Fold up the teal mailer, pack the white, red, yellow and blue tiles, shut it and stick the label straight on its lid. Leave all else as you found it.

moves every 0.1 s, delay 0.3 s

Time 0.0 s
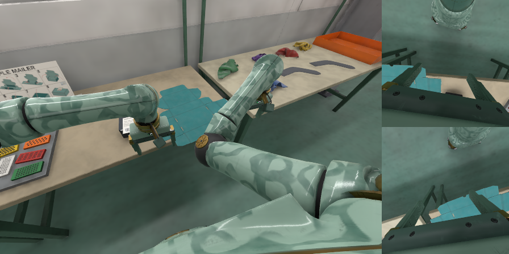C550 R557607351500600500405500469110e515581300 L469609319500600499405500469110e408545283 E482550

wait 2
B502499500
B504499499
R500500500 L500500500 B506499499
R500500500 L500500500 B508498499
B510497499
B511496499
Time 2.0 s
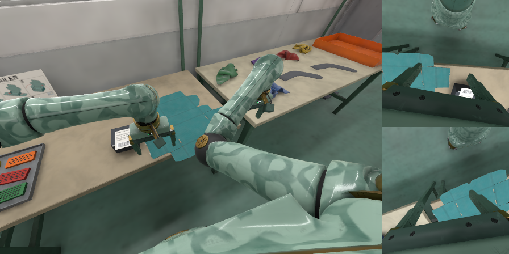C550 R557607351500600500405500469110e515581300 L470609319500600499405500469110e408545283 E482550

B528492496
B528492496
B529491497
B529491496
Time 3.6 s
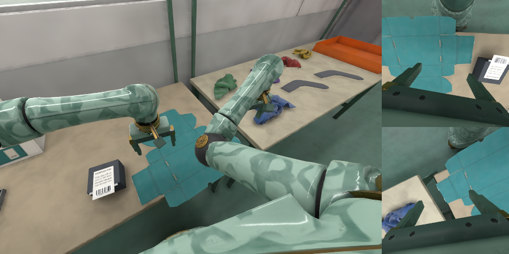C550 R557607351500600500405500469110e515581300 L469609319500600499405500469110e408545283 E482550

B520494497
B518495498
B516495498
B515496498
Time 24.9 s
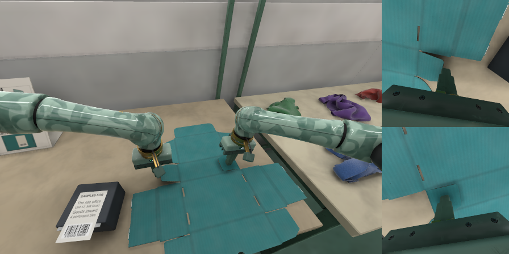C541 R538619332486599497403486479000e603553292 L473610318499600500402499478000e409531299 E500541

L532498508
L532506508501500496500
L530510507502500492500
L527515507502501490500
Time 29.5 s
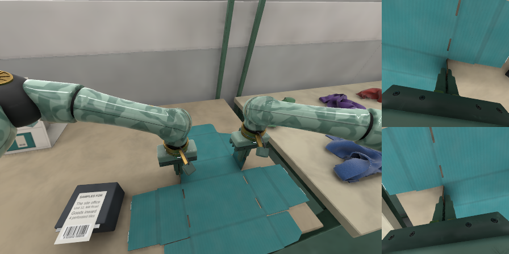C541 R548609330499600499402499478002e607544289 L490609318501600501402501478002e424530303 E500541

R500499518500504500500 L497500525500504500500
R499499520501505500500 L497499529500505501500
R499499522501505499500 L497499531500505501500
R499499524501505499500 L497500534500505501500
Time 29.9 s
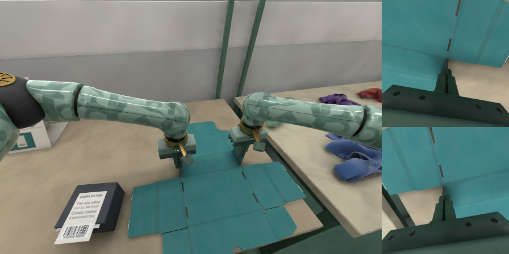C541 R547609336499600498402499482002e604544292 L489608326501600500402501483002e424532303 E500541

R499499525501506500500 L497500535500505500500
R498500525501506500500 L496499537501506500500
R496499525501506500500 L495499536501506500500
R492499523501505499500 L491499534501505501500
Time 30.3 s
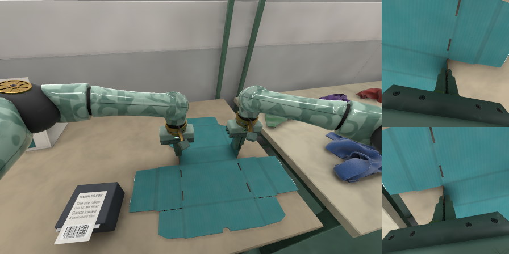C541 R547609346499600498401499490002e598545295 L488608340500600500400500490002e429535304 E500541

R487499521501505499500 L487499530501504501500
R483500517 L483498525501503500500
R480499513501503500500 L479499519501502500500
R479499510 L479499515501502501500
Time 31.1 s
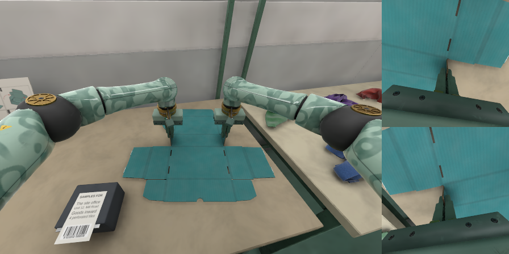C541 R535609361500600499400500500002e578546303 L476608361500600500400500500002e433542305 E500541

hold
hold
R500499497 L500499497
R500499484 L500500485
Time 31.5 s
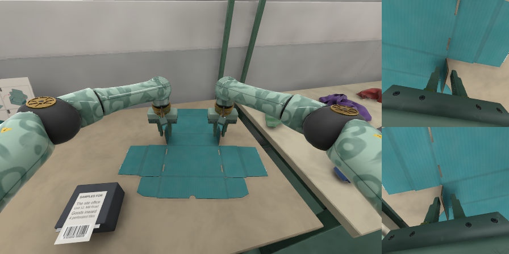C541 R531610363500600499400500501026e572547304 L472609364500600500400500501026e432543305 E500541

R500499470501500500497 L498500470500500500497
R504499461e536492492 L494500460
R510500458499500500493 L489501457499500500493
R517502457 L483502458
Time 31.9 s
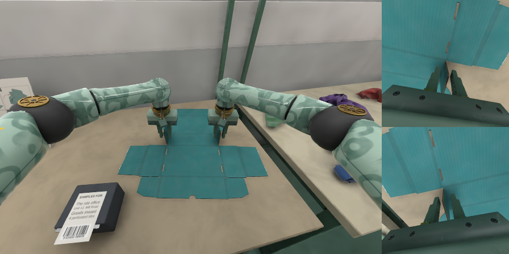C541 R531610357500600500400500501023e579546302 L472609358500600501400500501023e426541304 E500541

R522503457499500500493 L477504458499500500494
R524504457 L475504457
R525504457 L474503457499500499496
R525504457 L474504457
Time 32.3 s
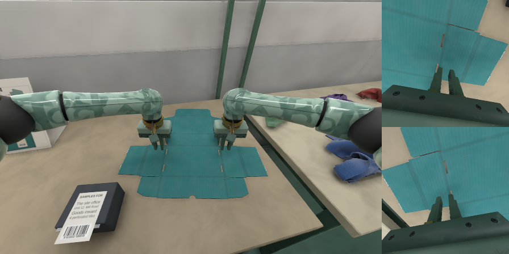C541 R538611339500600500400500501009e595544297 L465611341500600501400500502010e409538299 E500541

R524504457499500500491 L475504458499500500495
R521506459 L478506460
R518509463 L481509464
R512515473 L487515473e486504488
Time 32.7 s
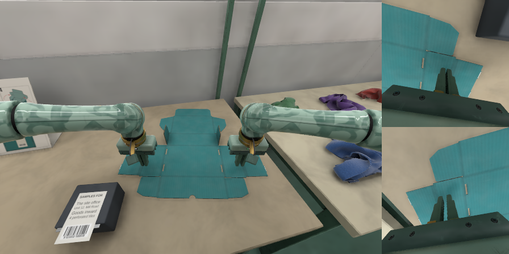C541 R548613322500600500400500501000e611543287 L455612323500600501400500502000e394538290 E500541

R507518483 L493518482
R503516492 L497516492
R501511497 L499511497
R500505499
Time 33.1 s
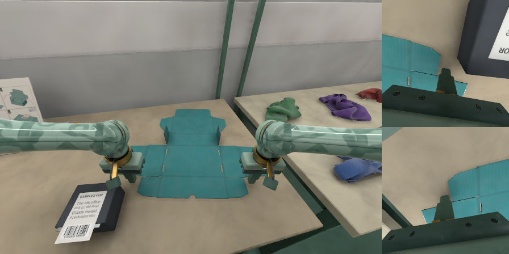C541 R553618310500600500400500501000e618546280 L449618312500600501400500502000e387539285 E500541

hold
hold
R497502498 L504502499
R494502496500501500500 L509502499
R491502496 L512502499
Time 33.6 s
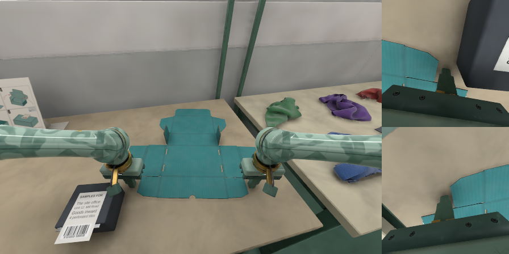C541 R554621310500600499400500501000e618548280 L449620311500600501400500502000e387541285 E500541

R491502498 L512502500
L509502500
R495501500
R495496500
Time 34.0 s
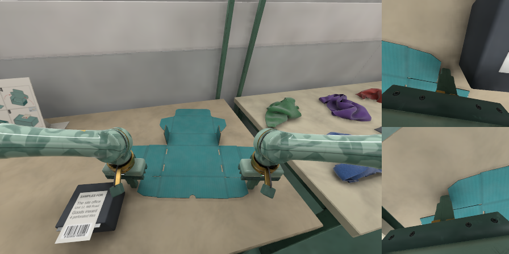C541 R552621309500600500400500502000e616548282 L452620311499600500400499502000e390541287 E500541

R494489500 L506502500500501498500
R493483500
R492482500
R490481501
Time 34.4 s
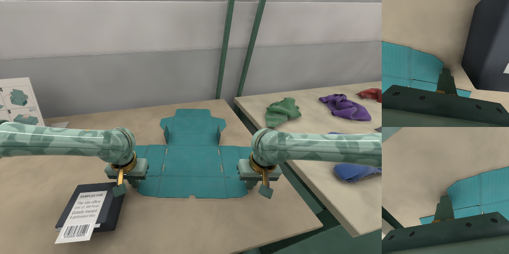C541 R551620309502600499400502502000e616546282 L452620311498600500400498502000e390541287 E500541

R486479501 L505502501
R481480501
R477484500 L503502501
R472491501
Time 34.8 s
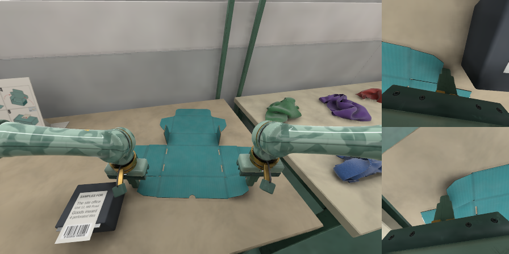C541 R549612309501600499400501502000e614542284 L452620311498600500400498502000e390541287 E500541

R468499501500500502500 L502502501
R467508501500500505500
R469510501500500508500 L501502501
R472514501500500510500
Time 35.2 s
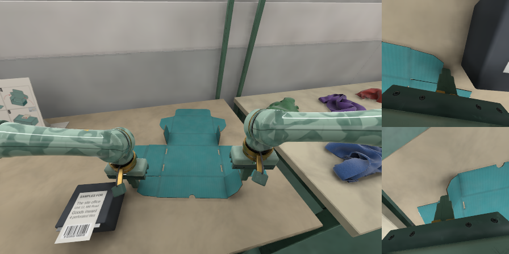C541 R539606309501600499400501502000e606538291 L452620311499600500400499502000e389541287 E500541

R475519501501500510500
R482523500501500507500
R488524500
R494519500
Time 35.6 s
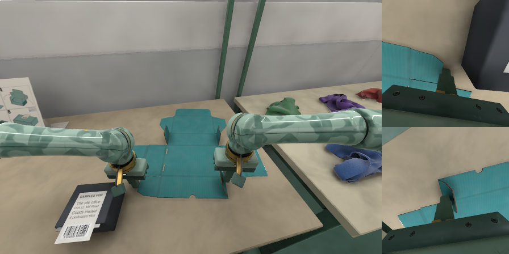C541 R527611309490600499401490502000e602545293 L452620311500600500400500502000e389541287 E500541

R499513500
R500500500500500500510 L500500500500500500500
R500502500500500500505
R500500500
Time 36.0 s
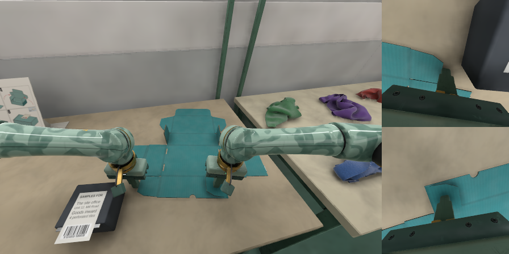C541 R522618309486599500401486502000e600550294 L452620311500600500400500503000e389541287 E500541

hold
hold
R500501500
R500503500
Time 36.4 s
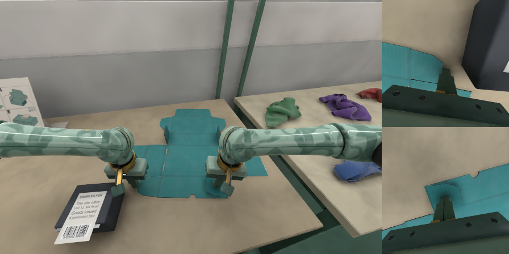C541 R522619309486599500401486502000e600550294 L452620311500600500400500503000e389541287 E500541

R500504500
R500506499
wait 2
R500507499 L502500501
R500508500 L503501501
L505501502
L506500501
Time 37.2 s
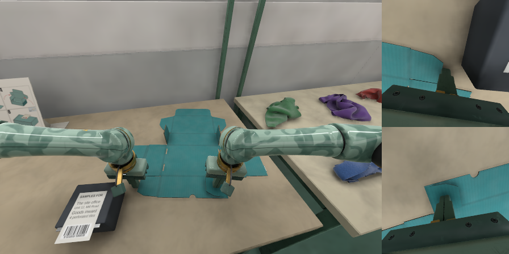C541 R522619309486599500401486502000e600550294 L452620311500600500400500502000e389541287 E500541

L507495501
L507489501501499499500
L508484501
L509482501
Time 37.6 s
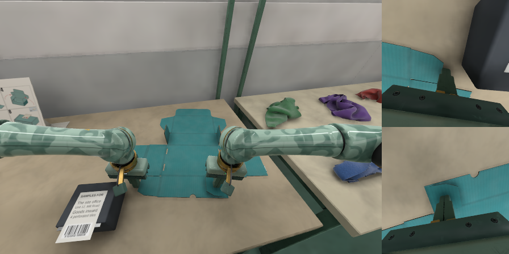C541 R522619310486599500401486502000e600550294 L453620311499600500400499502000e391541288 E500541

L511481501
L514480500
L518480500
L522483500
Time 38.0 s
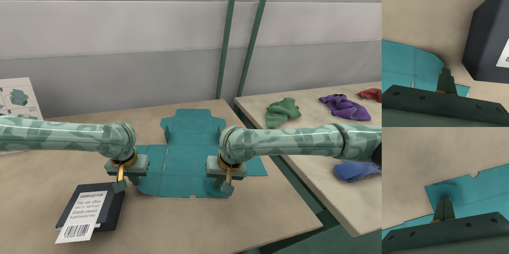C541 R522619310486599500401486502000e600550294 L454614311498600500400498501000e391536288 E500541

L527490500
L532499500500500498500
R500508499 L532506500500500495500
L531510500500500492500
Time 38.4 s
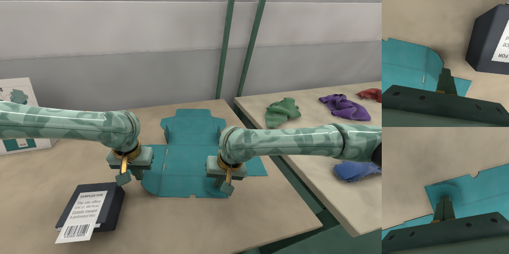C541 R522619310486599500401486502000e600551294 L461606311499600500400499501000e397531292 E500541

L528515500500500490500
L525518500500500490500
L519521500
R500507499 L513521500
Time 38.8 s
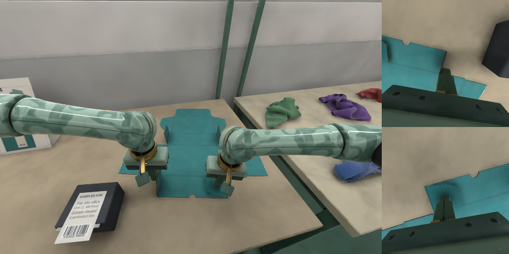C541 R522619309486599500401486502000e600550294 L474608311507600500400507501000e403536296 E500541

R500503499 L506516500
R500497500 L501508500500500499500
R504485502 L497492502
R508473507500499499500 L494478504500501500500
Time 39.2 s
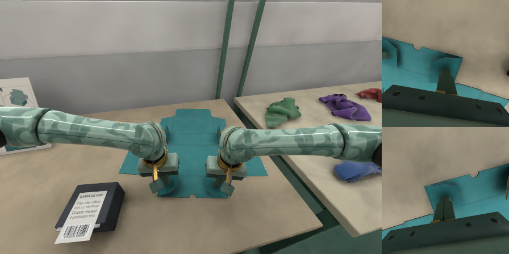C541 R522619309486599500401486502000e600550294 L481617311513599500401513501000e406542298 E500541

R512473517500496496500 L490473512501503500500
R511480527500492493507 L488477521501506500500
R505488533501486491500 L491486534501513500500
R498494533502480491515 L497494542502519500510
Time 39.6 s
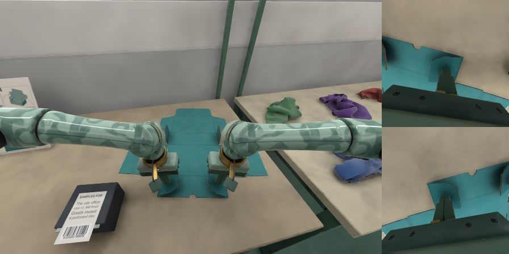C541 R524611311487599500401487501000e601544294 L480612312514599500401514502000e404538297 E500541

R491498523501474494500 L502499537504524500500
R487500511501470497511 L504500529505528499518
R484501503501468499500 L506501523505530498500
R483501501501467500518 L506501522506531498508
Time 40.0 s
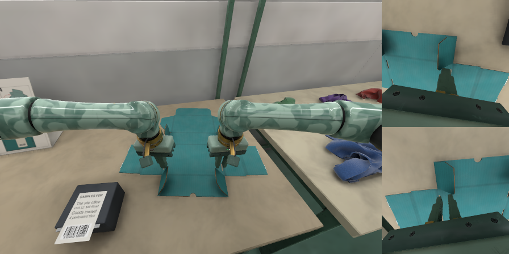C541 R526607324499600499403499478015e592542298 L477607327514599500404514524010e406539297 E500541

R482502497501467500500 L506503522506531499500
R480503491501468499522 L506504521506531499518
R479503485502468499500 L506505518506530499500
R478504481502468499521 L505506516506530499519
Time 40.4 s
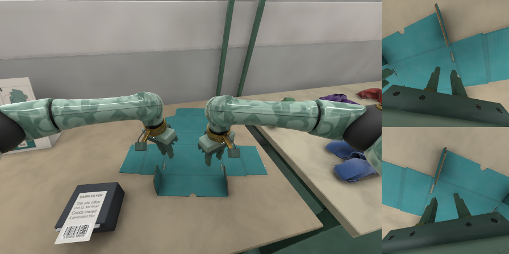C541 R519608326500600500424500435044e586545301 L479607337517599500424513563026e410545299 E500541

R478503479502468499500 L504508515506531499500
R478504479502469500513e485513502 L503510514506531498527
R475507478502473500500e482515502 L502516512507530498500
R473511477501479500500 L502520510508528498500
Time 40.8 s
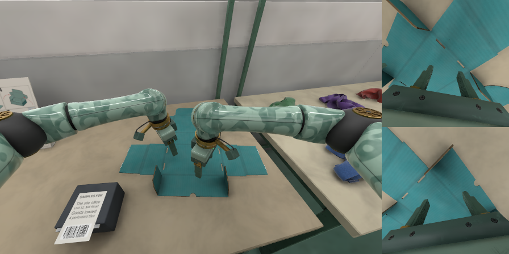C541 R510609320501600502462503408087e579548302 L481610345518598500459508591063e416550301 E500541

R476519481501488499500 L501517506506517499500
R482525486 L500511502
R490522492 L500507500501501500500
R497514497 L500507499
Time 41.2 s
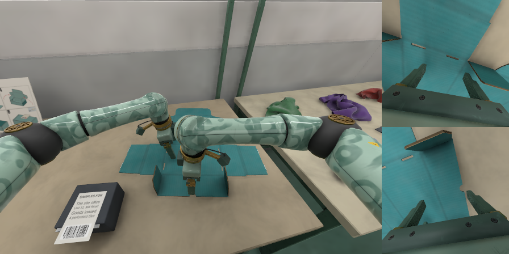C541 R499613311500600505497505400100e571554303 L482617350521598500500500600090e418557300 E500541

R500506500 L501508499
L500511499
hold
hold
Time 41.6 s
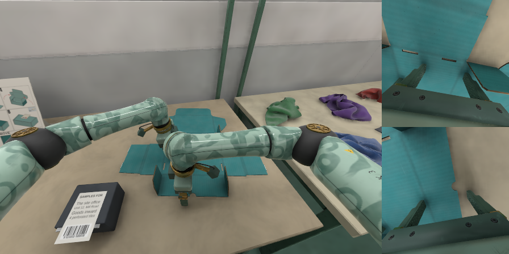C541 R496620308501600505498505400100e568559303 L482619350521598501502499600090e419558301 E500541

hold
R501501501
R501499503
R501499507
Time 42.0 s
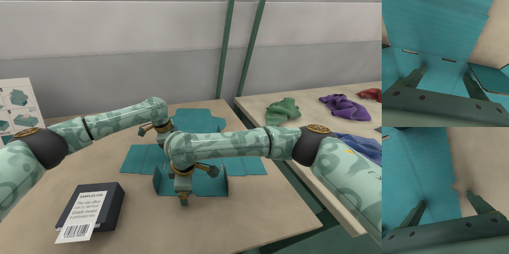C541 R496620308501600504498504400100e568559303 L482619350521598499502500600089e419559301 E500541

R501499512
R501499513
R501500512
R501500512
R500500511
